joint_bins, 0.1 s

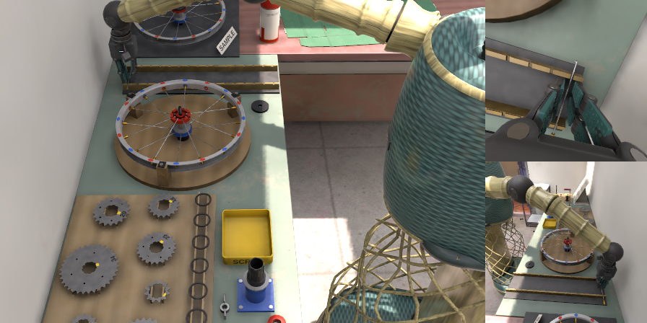R joints 102 13 3 39 -6 -62 70, 1009 -423 39, 0 0 -100, 98 18 0, 17. Torso joints 787. Base. Camera 375 949 1130, 12 -69 -72, -98 -18 0

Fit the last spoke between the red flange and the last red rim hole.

128 128 128 128 128 128 128 39 128 128 128 128
